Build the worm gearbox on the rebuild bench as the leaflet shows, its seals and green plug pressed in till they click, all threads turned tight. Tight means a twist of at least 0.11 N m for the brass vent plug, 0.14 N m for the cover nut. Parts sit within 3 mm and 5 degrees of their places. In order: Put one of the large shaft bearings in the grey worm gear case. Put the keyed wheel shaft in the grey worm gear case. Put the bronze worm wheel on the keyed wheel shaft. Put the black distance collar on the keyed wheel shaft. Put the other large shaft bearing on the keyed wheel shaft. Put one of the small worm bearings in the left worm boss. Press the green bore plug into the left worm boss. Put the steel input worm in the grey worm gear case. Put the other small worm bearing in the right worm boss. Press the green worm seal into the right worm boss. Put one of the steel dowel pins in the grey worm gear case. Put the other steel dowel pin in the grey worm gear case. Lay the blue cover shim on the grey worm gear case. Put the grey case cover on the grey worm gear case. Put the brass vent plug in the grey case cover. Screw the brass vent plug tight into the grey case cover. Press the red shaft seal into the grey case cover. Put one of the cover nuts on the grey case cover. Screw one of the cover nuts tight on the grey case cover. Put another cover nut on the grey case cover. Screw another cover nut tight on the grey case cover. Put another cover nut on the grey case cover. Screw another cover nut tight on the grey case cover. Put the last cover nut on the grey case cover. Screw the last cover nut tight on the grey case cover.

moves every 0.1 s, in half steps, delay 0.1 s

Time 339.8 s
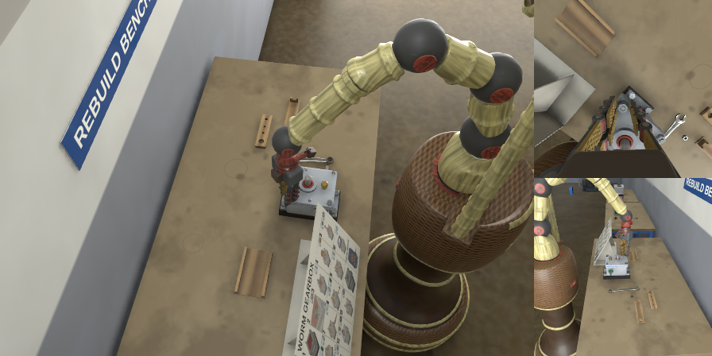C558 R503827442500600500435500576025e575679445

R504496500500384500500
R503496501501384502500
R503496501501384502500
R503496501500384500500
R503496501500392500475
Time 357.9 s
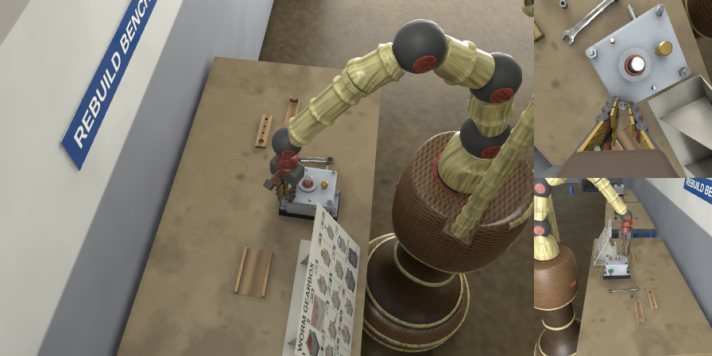C558 R503827441500600500579500438017e574680445

hold
R503494501499502503510
R503494501499502503509
hold
hold
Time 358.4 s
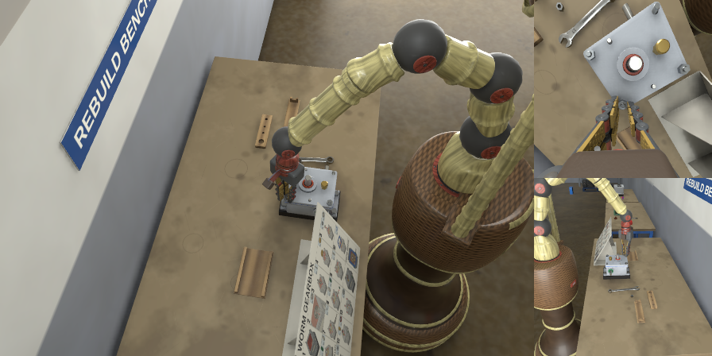C558 R503827441500600500577500436017e574680445

hold
hold
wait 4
R504496500
hold
R504496500
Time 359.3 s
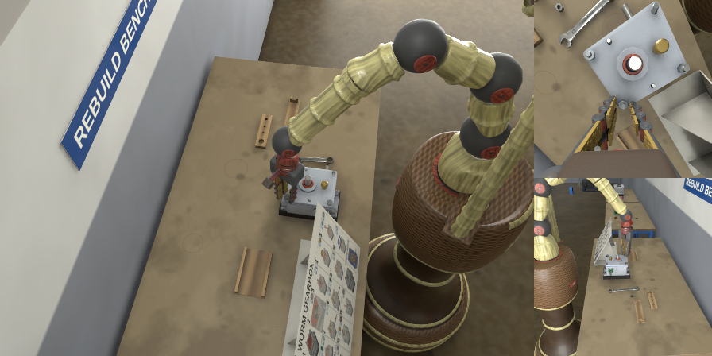C558 R503827441500600500577500436026e575679445

hold
hold
R504466503500500500510
R504436509
R506420530
R511428557
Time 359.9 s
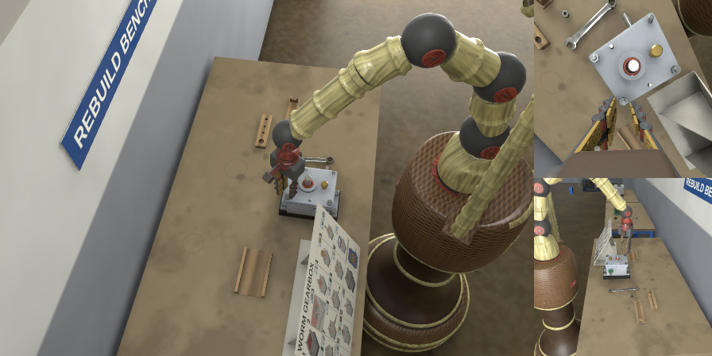C558 R503819443499600500577500436026e579676445

R511454589
R511482611
R513508619
R513522619
R516532617
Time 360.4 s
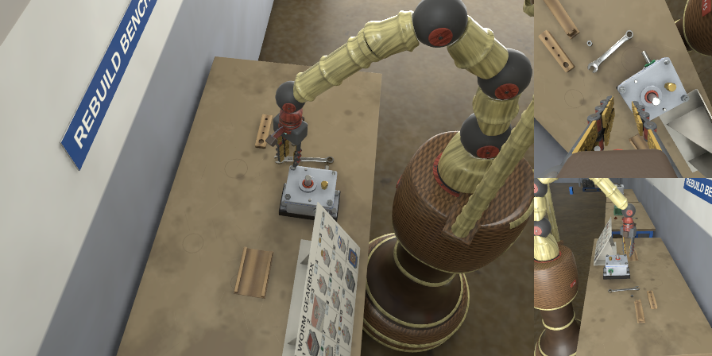C558 R506812469500600499577500436036e585672455

R515538615
R514544612
R513550610503502501500
R513560606
R513570597
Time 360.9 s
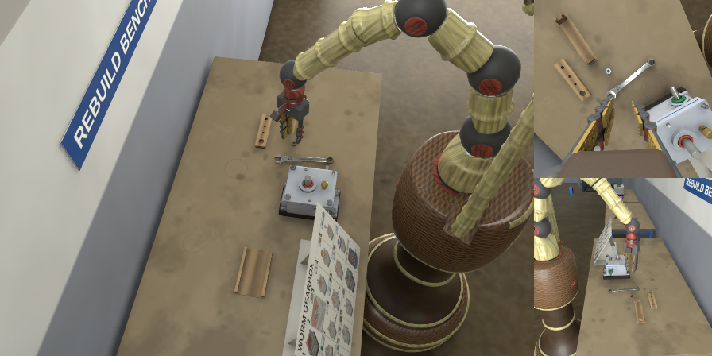C558 R509824499500600499576499435036e579678470

R510584582
R509590567
R507584541
R505566520
R503536505
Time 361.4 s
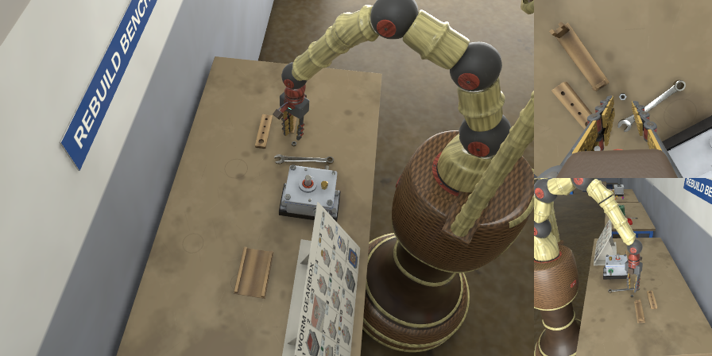C558 R511847517500600499576499435036e570693485

R503510501
hold
hold
R503512501500460500491
R503526501500426500500
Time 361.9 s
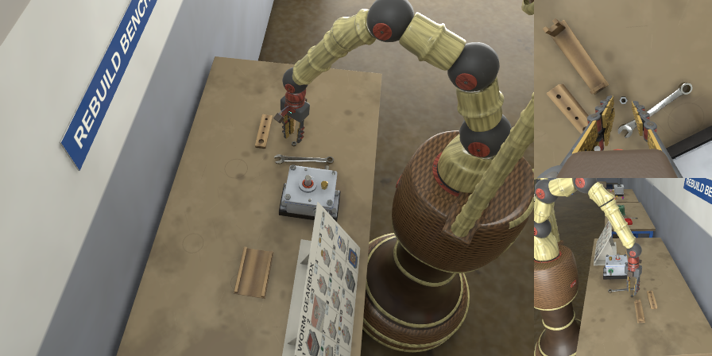C558 R511850517499600500578500438036e568696486

R504532498500428500500
R504526498501448502500
R504526498501472502500
R504524500500490500471
R503514501
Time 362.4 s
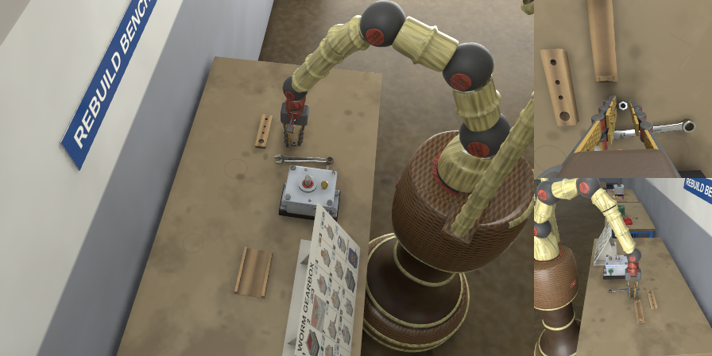C558 R512859517500600500598500482026e565701488

hold
hold
hold
hold
hold
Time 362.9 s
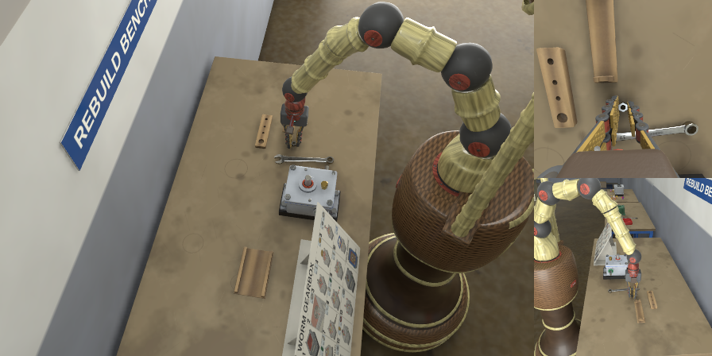C558 R511860517500600500598500482017e564703488

R504500500
hold
hold
R505470497500478500500
R507438496500452500500
R510420488501426502500
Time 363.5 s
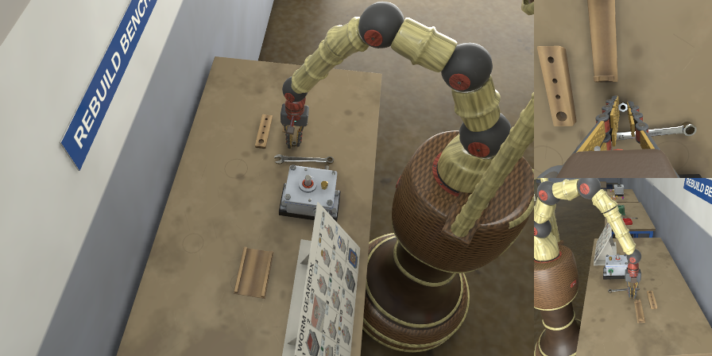C558 R512858517500600500599500489016e565701488

R514422479500406500500
R518430473500396500500
R520438468499394498500
R524448463501394497500
R526452462502394499500
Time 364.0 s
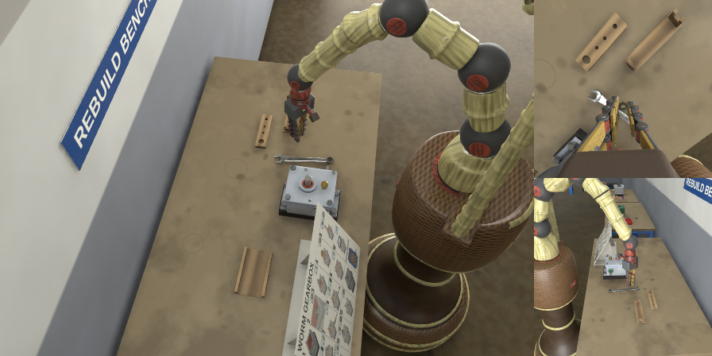C558 R515839511499600500573501568016e574687480

R525456461500394500500
R526460458499394498500
R528464457499394498500
R527466455499394498500
R529468454500394500500
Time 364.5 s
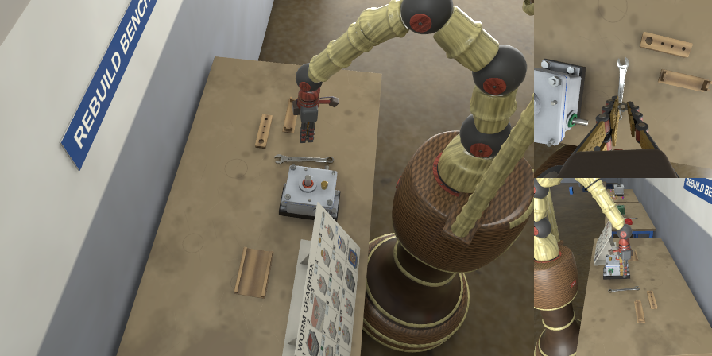C558 R521828499500600501482499598016e584678471

R529470454500394500500
R530472453499394498500
R530474453499394498500
R531476451497394499500
R533476450498394501500
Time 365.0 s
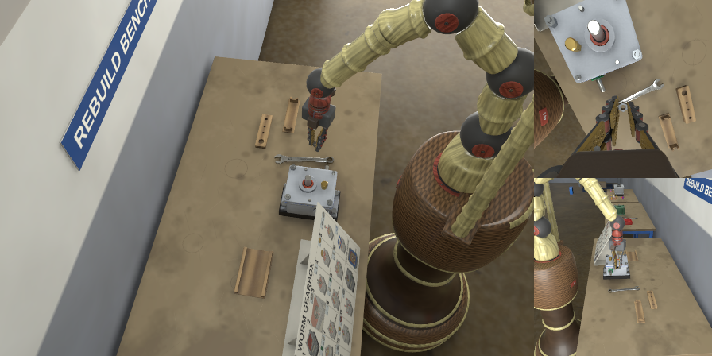C558 R528821486500600501408500538016e593671463

R534476447500394500500
R535478444500394500500
R537486439499396498500
R537496439499398498500
R529516452497410499500
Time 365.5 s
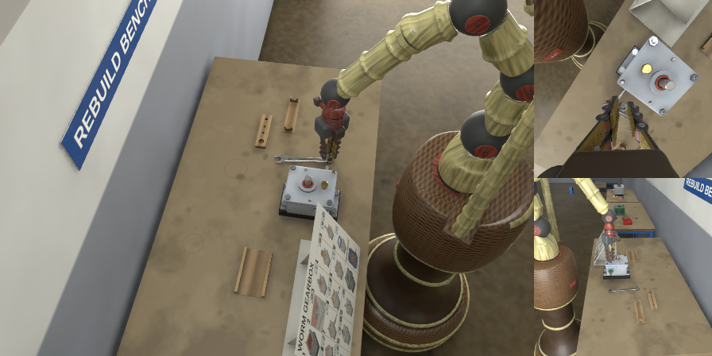C558 R537816471500600501418500443016e603665455

R521528470498428501500
R512522487498460501500
R505506497
R504498500500498500500
hold
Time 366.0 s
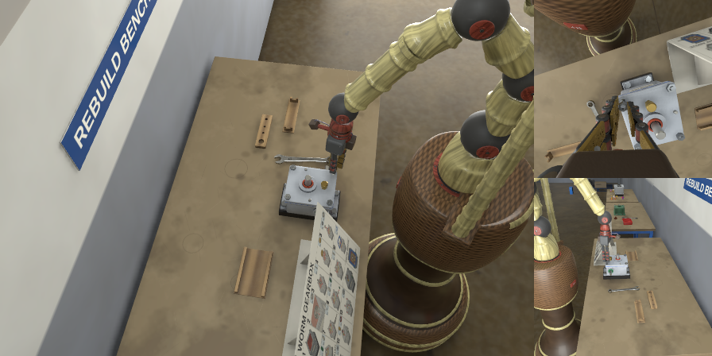C558 R541821463500600500458500409016e603666453

hold
R503510501
R501522502500510500500
R501520502500550500500
R501508502498594501500
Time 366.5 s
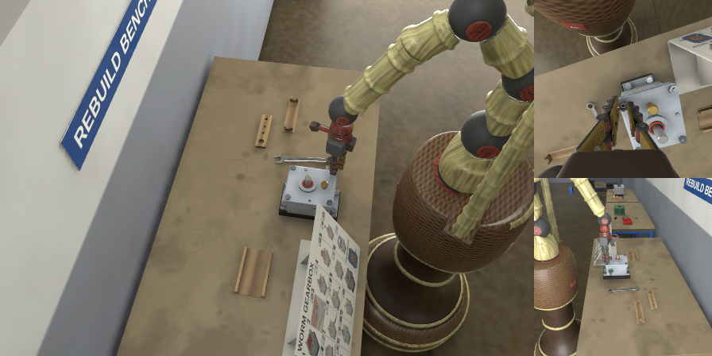C558 R541823463500600500456500410016e601668454

R505502502498614501500
R508498503500618500500
R506498499502618499500
R508500498502618499500
R506504499500618500500
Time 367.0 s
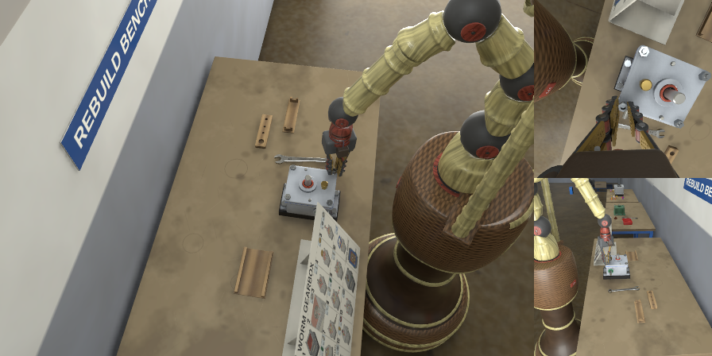C558 R541825463500600500401500489016e600668454

R505506502497620499500
R505506502497620499500
R504506500499618498500
R504504500499618498500
R504504500499620498500
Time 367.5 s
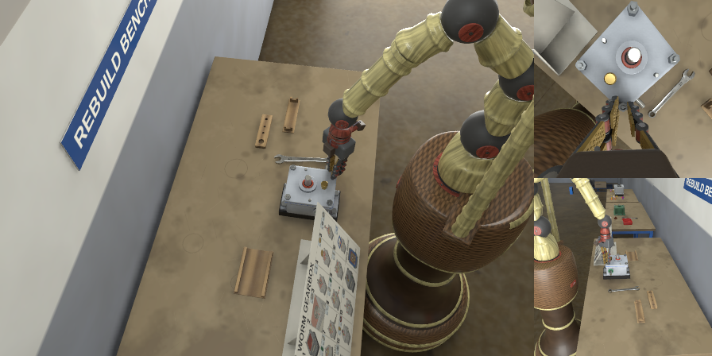C558 R541826463499600500447500585016e598669454

R504504500499620498500
R504504500500618500500
R504504500500618500500
R504504500498620501500
R504504500498620501500
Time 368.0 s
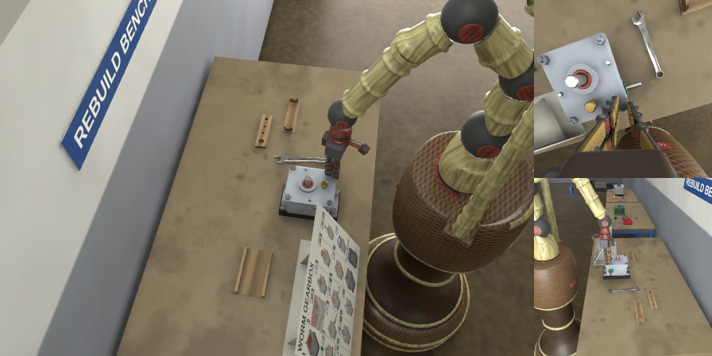C558 R541826463500600501553500585016e598669454

R504502500498618501500
R504502500498618501500
R504502500498620501500
R504502500498620501500
R504502500498618501500
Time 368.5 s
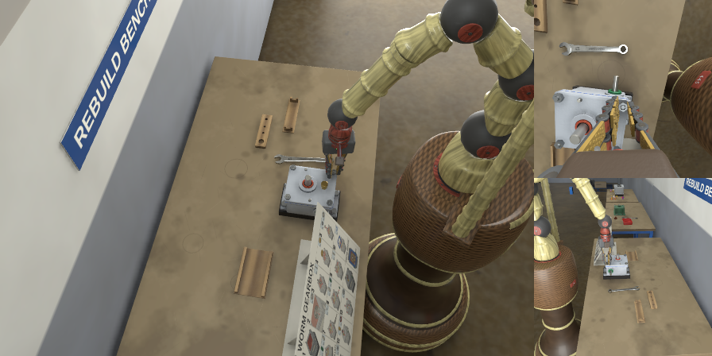C558 R541826463500600500599500488016e598669454

R503502501500618500500
R503502501500620500500
R503502501498620501500
R503502501500610500500
R503502501500568500500
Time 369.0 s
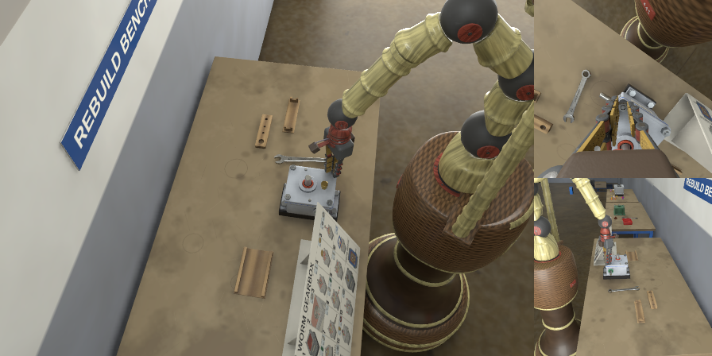C558 R541826463500600500533500405016e598669454

R503502501500526500500
hold
hold
R503502501500498500510
R503502501500498500509
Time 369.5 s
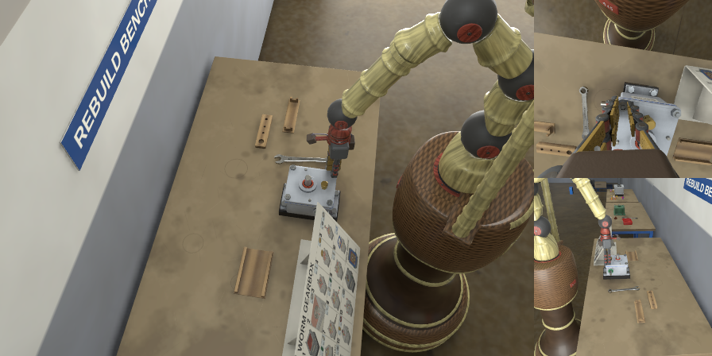C558 R541826463500600500502500400016e598669454

hold
hold
hold
hold
R504496500500492500500
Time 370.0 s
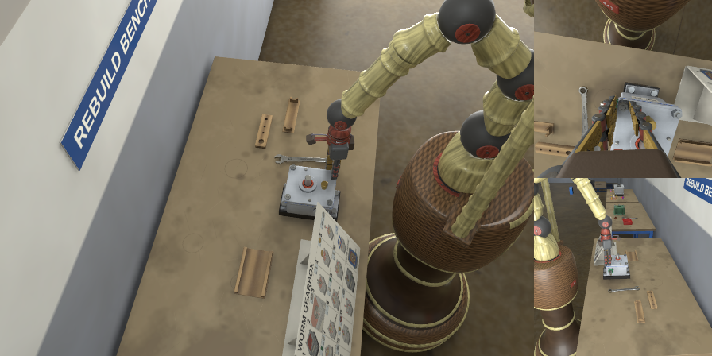C558 R541827464500600500502500400026e597669454

R504494500500452500500
R503494501500408500500
R503496501500388500500
R503496501498384501500
R504496500498384501500
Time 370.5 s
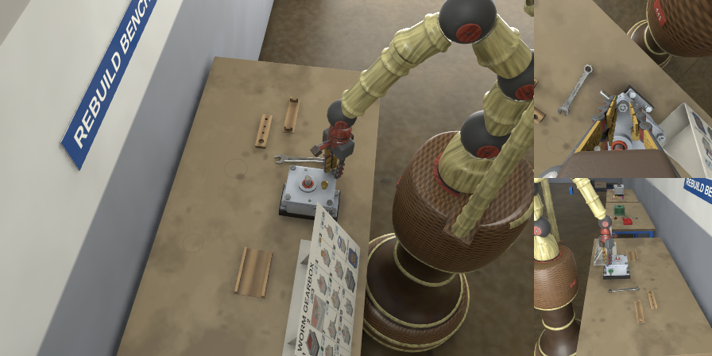C558 R541827463500600500565500424025e597669454

R503496501501384502500
R503498501501384502500
R503498501500384500500
R503498501500384500500
R503496501500384500500
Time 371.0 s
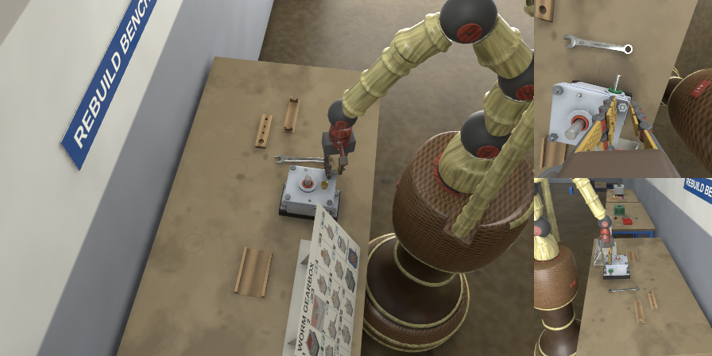C558 R541827463500600500597500522025e598669454

R504496500500386500500
R503496501500386500500
R503498501500384500500
R503498501501384502500
R503498501501384502500
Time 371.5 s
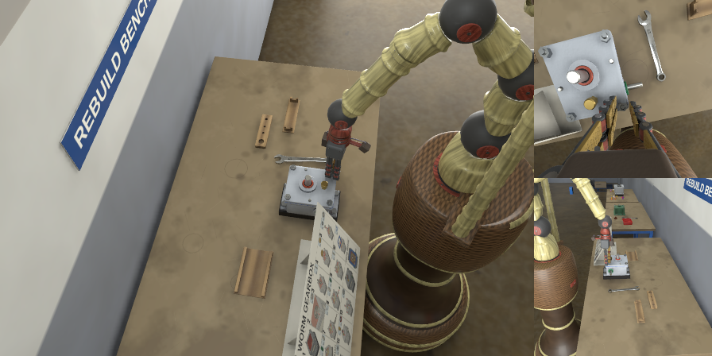C558 R541827463500600500526500597025e598669454

R503496501500384500500
R503496501500384500500
R503496501500384500500
R504498500500384500500
R503498501501384502500
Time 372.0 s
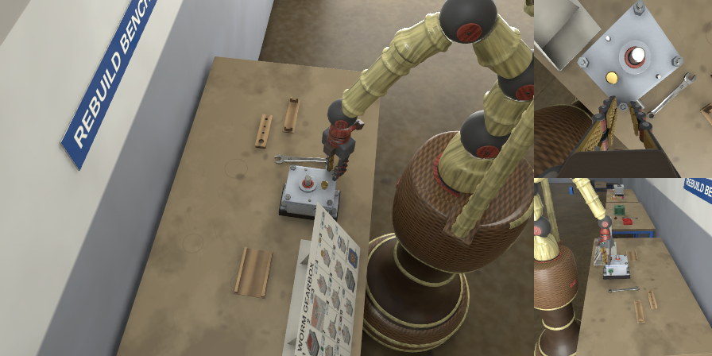C558 R541827464500600500426500567025e598669454

R503496501501384502500
R503496501500384500500
R502496499500384500500
R502498499501392502475
R503498501501432502500
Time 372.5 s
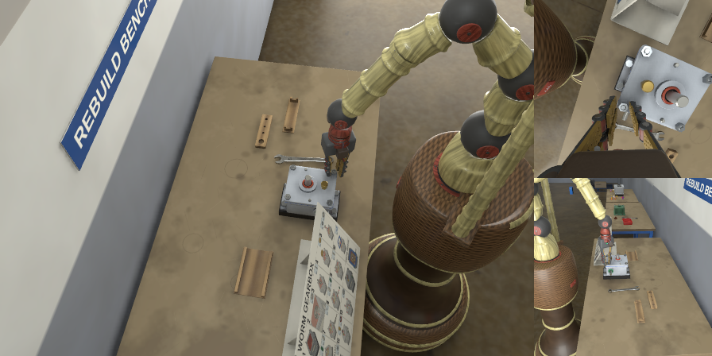C558 R541826463500600500406500466025e598669454

hold
hold
hold
R503496501500500500500
hold
